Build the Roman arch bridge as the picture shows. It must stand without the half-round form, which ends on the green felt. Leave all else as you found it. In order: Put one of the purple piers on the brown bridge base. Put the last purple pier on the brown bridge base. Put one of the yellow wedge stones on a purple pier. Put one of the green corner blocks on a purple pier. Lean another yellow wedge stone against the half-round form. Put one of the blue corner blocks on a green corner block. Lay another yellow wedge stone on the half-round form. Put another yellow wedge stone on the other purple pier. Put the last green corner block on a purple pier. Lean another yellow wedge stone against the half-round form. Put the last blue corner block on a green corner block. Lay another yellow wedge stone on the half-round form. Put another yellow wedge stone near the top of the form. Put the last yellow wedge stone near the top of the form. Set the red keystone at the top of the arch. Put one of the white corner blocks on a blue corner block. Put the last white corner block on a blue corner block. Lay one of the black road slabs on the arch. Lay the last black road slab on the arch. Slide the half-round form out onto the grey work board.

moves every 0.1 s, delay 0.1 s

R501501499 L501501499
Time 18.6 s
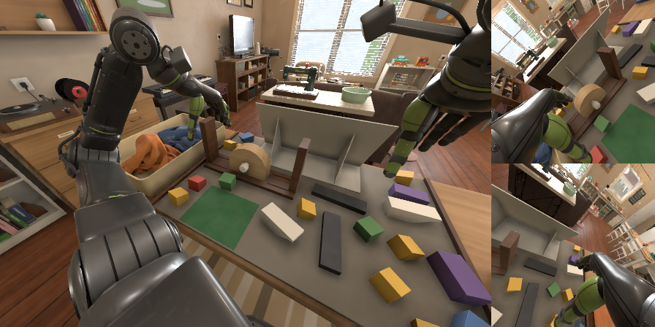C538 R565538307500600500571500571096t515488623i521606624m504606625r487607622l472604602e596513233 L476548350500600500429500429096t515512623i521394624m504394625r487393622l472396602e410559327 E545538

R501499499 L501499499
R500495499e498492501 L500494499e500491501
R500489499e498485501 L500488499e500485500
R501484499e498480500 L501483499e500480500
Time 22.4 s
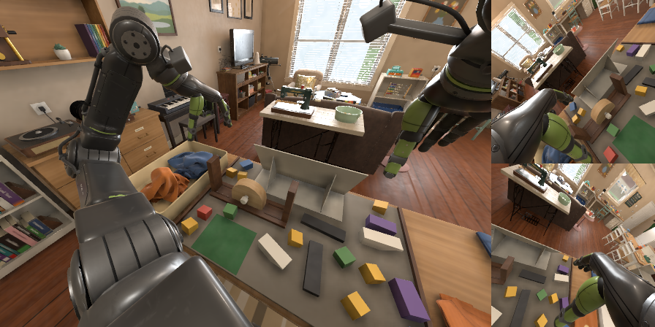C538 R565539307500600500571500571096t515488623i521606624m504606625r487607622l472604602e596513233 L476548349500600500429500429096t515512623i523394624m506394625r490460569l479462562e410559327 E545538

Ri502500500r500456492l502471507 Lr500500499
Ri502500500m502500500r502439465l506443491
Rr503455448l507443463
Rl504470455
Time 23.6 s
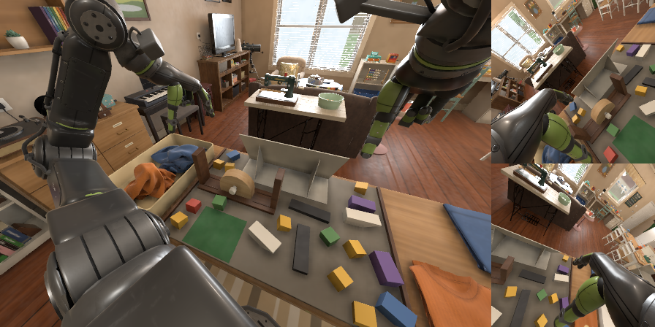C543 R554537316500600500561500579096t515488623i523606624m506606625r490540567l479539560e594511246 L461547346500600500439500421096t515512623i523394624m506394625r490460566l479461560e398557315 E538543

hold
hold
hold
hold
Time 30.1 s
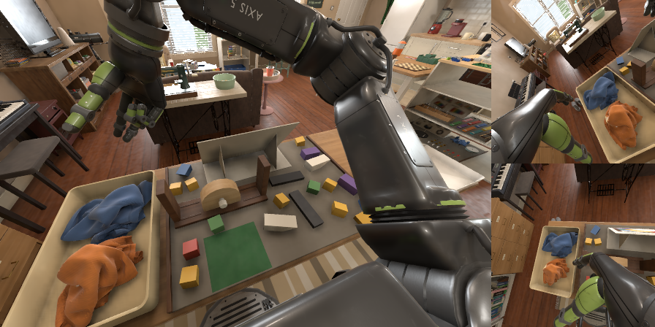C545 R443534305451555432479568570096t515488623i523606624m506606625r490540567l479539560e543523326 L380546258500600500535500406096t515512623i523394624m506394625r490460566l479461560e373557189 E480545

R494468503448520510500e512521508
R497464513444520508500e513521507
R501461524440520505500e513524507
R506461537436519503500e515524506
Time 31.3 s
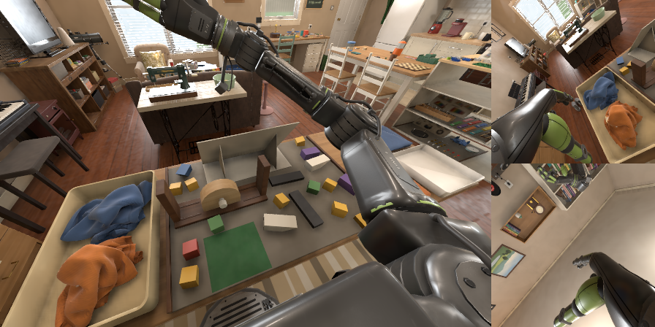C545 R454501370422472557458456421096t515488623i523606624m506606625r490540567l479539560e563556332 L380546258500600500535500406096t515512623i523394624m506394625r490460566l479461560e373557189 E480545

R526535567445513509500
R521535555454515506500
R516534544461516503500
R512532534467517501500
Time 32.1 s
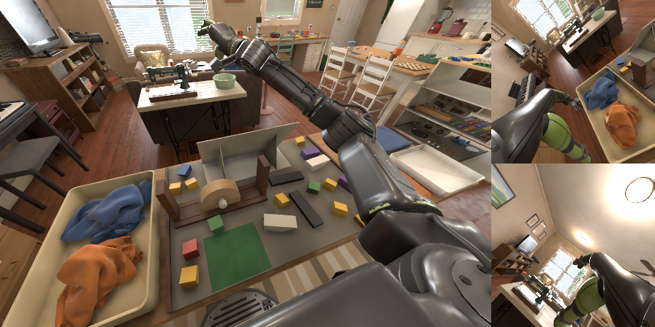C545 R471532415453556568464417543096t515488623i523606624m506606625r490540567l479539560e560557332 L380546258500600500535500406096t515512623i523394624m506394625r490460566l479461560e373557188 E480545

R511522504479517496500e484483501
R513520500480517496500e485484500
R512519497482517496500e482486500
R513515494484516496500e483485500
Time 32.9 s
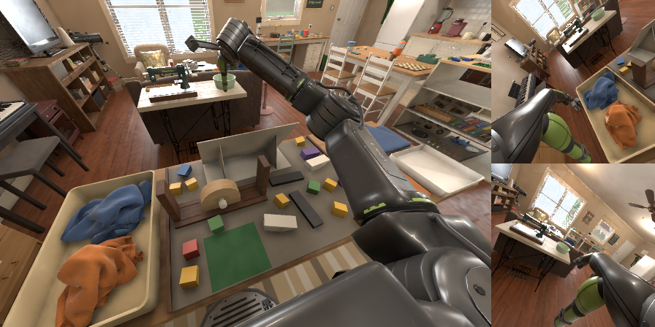C545 R481549414489591540492459591096t515488623i523606624m506606625r490540567l479539560e548547332 L380546258500600500535500406096t515512623i523394624m506394625r490460566l479461560e373557189 E480545

R511506488491511497500
R510504489492510497500
R509503490494509498500
R507502491495507498500
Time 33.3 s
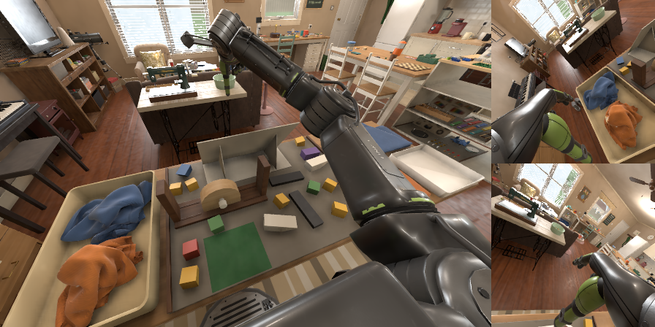C545 R486552408499596527507473596096t515488623i523606624m506606625r490540567l479539560e544544332 L380546258500600500535500406096t515512623i523394624m506394625r490460566l479461560e373557189 E480545

R506502493496506498500
R505501495497504499500
R504501496498502499500
hold
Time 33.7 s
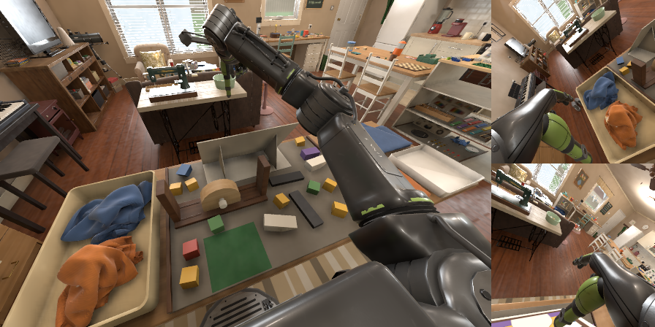C545 R488553405503598521515478596096t515488623i523606624m506606625r490540567l479539560e542543331 L380546258500600500535500406096t515512623i523394624m506394625r490460566l479461560e373557189 E480545

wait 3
R502501499
hold
R503501499
hold
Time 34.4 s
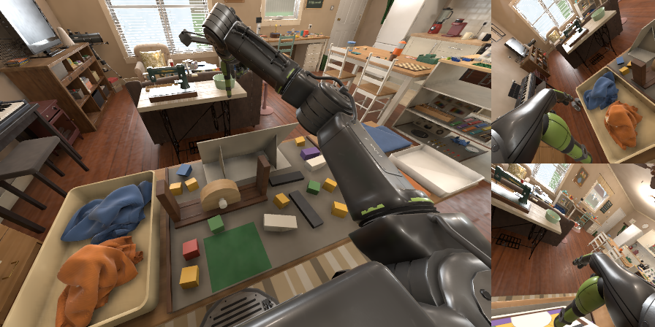C545 R488553405504598520516479597096t515488623i523606624m506606625r490540567l479539560e542543331 L380546258500600500535500406096t515512623i523394624m506394625r490460566l479461560e373557189 E480545

R502501499
hold
R505503499t500509501i500487501m500491500
R513507498t500512501i500485501m500488500e513500501
R524512498t500514501i500487500m500488500
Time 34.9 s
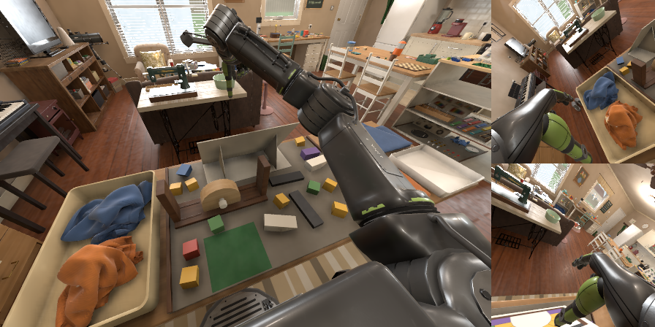C545 R490554405504598520516479597091t515493624i523597626m506601625r490540567l479539560e543543332 L380546258500600500535500406096t515512623i523394624m506394625r490460566l479461560e373557189 E480545

R539517498t500512500i501496500m500488500
R551521497t500505500i500495500m500495500
R557523496t500505500i500496500m500495500
R559523495499499500500t500506500r500500499l500500499
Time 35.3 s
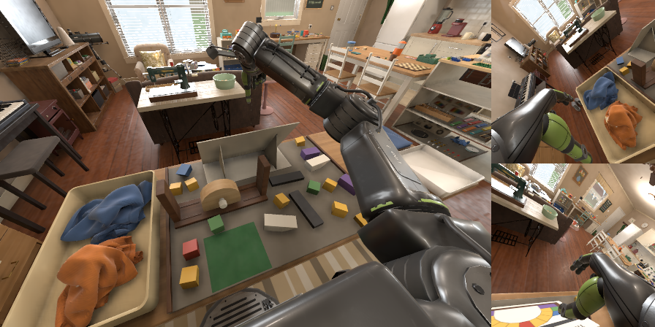C545 R507561404504598521516479596067t515506624i524587625m506589625r490540567l479539560e559549332 L380546258500600500535500406096t515512623i523394624m506394625r490460566l479461560e373557189 E480545

R559523495498496499500t500502500e552511486
R558523496496494498500t500507500i500495500m500496500e549508482
R558526497495493498500t500499500i500499500m500499500e546507479
R556528498495492498500t500498500i500501500e542508477
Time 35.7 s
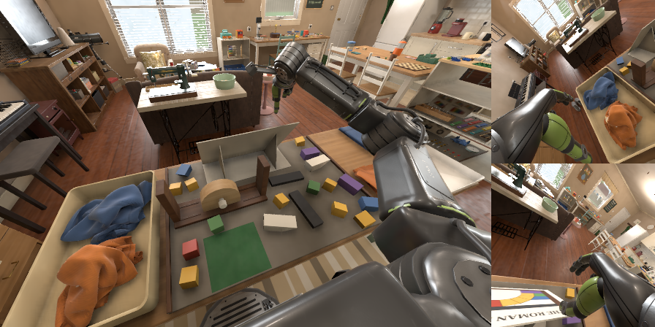C545 R532571402505598518509482598057t515512625i523583625m506585625r490540566l479539559e582556326 L380546258500600500535500406096t515512623i523394624m506394625r490460566l479461560e373557189 E480545

R555532499496492497500
R552536501496492497500t500502500i500499500m500499500
R547540503496492497500t500512499i500493500m500494499r500501499l500500499
R543545506496492497500t500503500i500498500m500498500r500501500l500500501
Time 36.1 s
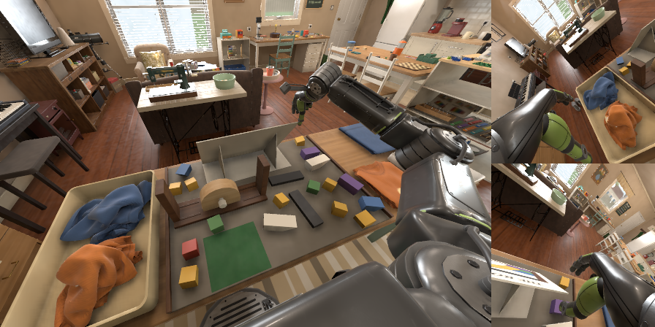C545 R556585403507599512496488599059t515511624i523584625m506585625r490540566l479539559e599560316 L380545258500600500535500406096t515512623i523394624m506394625r490460566l479461560e373557189 E480545

R538549508496492496500t500499500i500499500m500499500l500500501
R534551509497492496500i500501500r500500501
R530553510497492496500
R527551511497492497500t500499500
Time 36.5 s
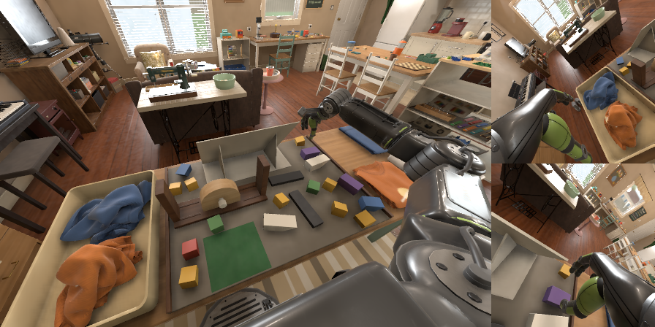C545 R573610407513599507482496598054t515512624i523581625m506582625r490540566l479539560e604566311 L380546258500600500535500406096t515512623i523394624m506394625r490460566l479461560e372557189 E480545

R520545510498493497500e493508503
R514536507499495497500
R509525504499497498500
R504516502500498499500
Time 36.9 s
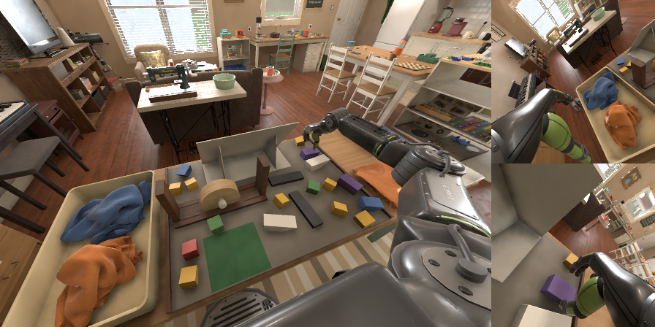C545 R580625410516599505474500597055t515512624i523581625m506582625r490540566l479539560e601570313 L380546258500600500535500406096t515512623i523394624m506394625r490460566l479461560e372557189 E480545

R502507501
hold
R500500499500500500500
hold
R500502500
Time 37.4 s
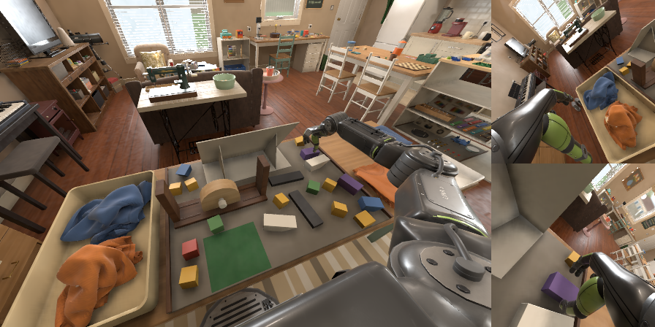C545 R581628411516599505473500596055t515512624i523581625m506582625r490540566l479539560e599571313 L380546258500600500535500406096t515512623i523394624m506394625r490460566l479461560e373557189 E480545

R499506500
R498512501500500499500
R499518502
R499521502
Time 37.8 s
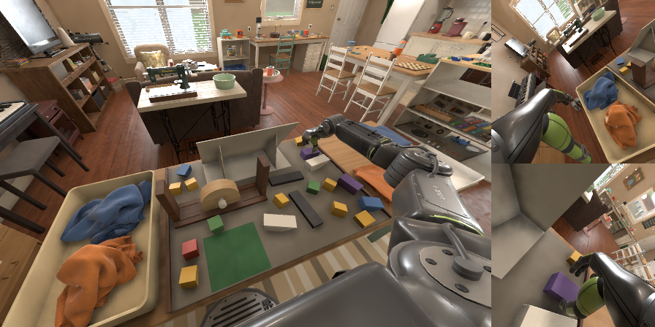C545 R580632412517598505473500596055t515512624i523581625m506582625r490540566l479539560e597573314 L380546258500600500535500406096t515512623i523394624m506394625r490460566l479461560e373557189 E480545

R499521500
R500517500t500505500i500495500m500495500
R500512499
R500507499t500505500i500495500m500495500
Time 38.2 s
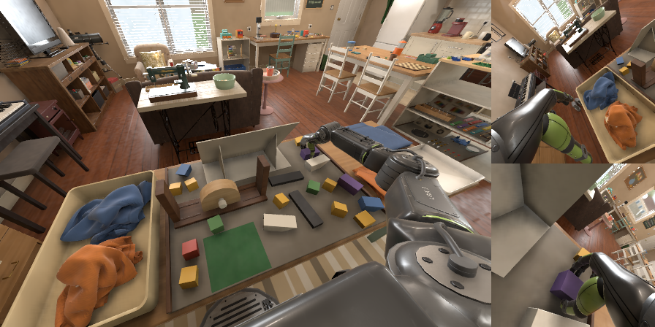C545 R580639412517598505473500596050t515514624i523579625m506580625r490540566l479539560e595576315 L380546258500600500535500406096t515512623i523394624m506394625r490460566l479461560e373557189 E480545

Rt500504500i500495500m500495500
Rt500504500i500495500m500495500
Rt500499500i501500500m500495500
Rt500505499i500498499m500499499r500500499l500500499
Rt501513498i499495499m500496499r500500497l501500498
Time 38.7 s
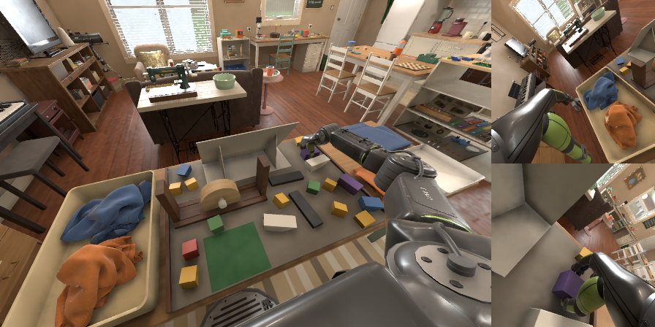C545 R580640412517598505473500596043t515516625i524575626m506574626r490540566l479539560e595577315 L380546258500600500535500406096t515512623i523394624m506394625r490460566l479461560e373557189 E480545

Rt502519497i499492499m500494498l501500497
Ri499492499m500493498r500500497
Ri499490499m500491498r500500497l501500497
Ri499490498r500500497
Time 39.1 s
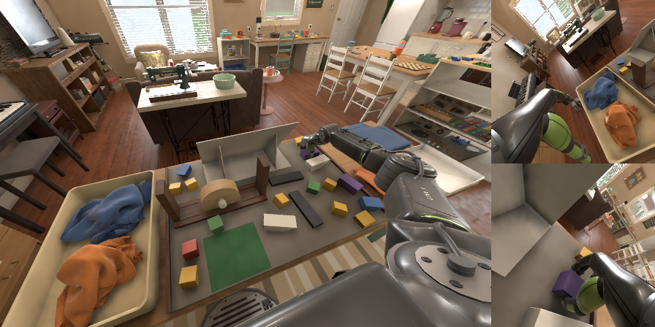C545 R580640412517598505473500596040t515519624i524575625m506575625r490540563l479539557e595577315 L380546258500600500535500406096t515512623i523394624m506394625r490460566l479461560e373557189 E480545

Rt501517496r500500497l500500498
Rr500500497l500500498
R499500500
Rr499501498l500501498
hold
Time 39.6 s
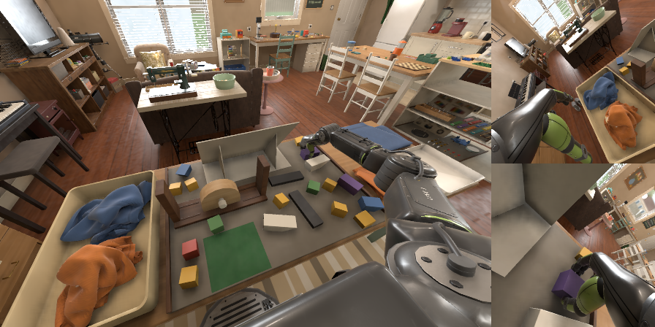C545 R580640412517598505473500596040t515519624i524574625m506574625r491540559l479539553e595577315 L380546258500600500535500406096t515512623i523394624m506394625r490460566l479461560e373557189 E480545

hold
R501491499r500501499l500501499
R500480498
R498467492
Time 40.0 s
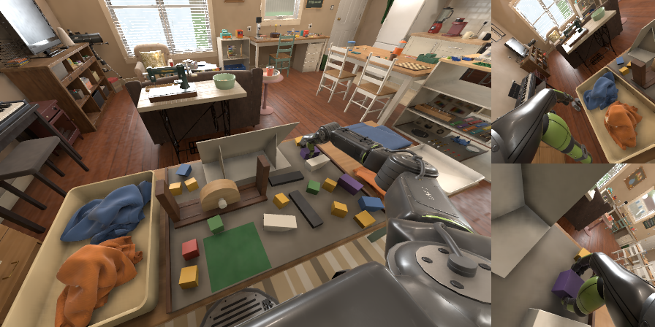C545 R580638412517598505473500596040t515519624i524574625m506574625r490541557l478541552e595576315 L380546258500600500535500406096t515512623i523394624m506394625r490460566l479461560e373557189 E480545

R494457484r500501499l500501499
R491453474
R486455467
R481460461
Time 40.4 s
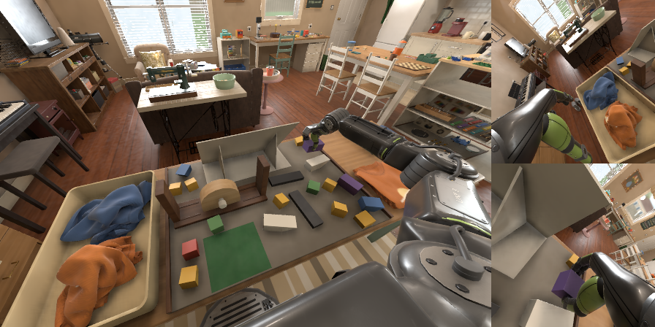C545 R576617402517598505473499596040t515519624i524574625m506574625r490542556l478542551e607567308 L380546258500600500535500406096t515512623i523394624m506394625r490460566l479461560e372557189 E480545

R476464459
R471471457499499500500e513485487
R466477457e508486492
R460481460499499500500e502492499
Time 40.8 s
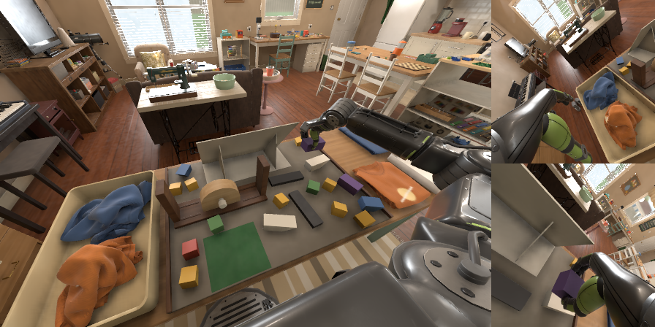C545 R563604384517598506472499596040t515519624i524574625m506574625r490542556l478542551e613561301 L380546258500600500535500406096t515512623i523394624m506394625r490460566l479461560e372557189 E480545

R456483463e496498506
R453484466499499500500
R451484469499498500500
R450484472
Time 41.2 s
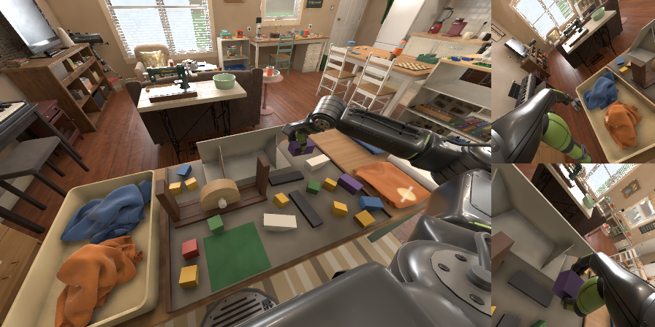C545 R546597371517598506471499596040t515519624i524574625m506574625r490542556l478542551e611561304 L380546258500600500535500406096t515512623i523394624m506394625r490460566l479461560e372557189 E480545

R449482474499499500500
R448482475499499500500
R448483476
R447486477500499500500e454495531
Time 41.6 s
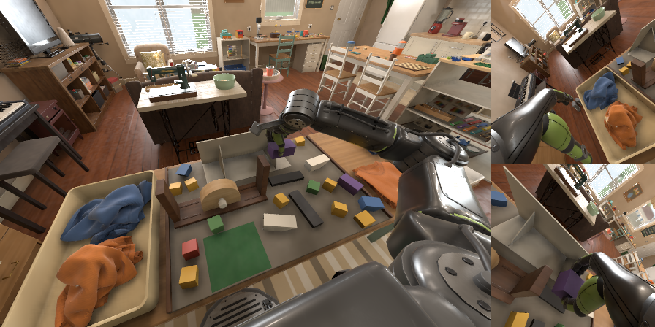C545 R521588358517598505469500595040t515519624i524574625m506574625r490542556l478542551e594562320 L380546258500600500535500406096t515512623i523394624m506394625r490460566l479461560e373557189 E480545

R447490478500498500500e449493528
R447500479e451492523
R451512480499499500500e454491518
R465530486500499501500e470502509
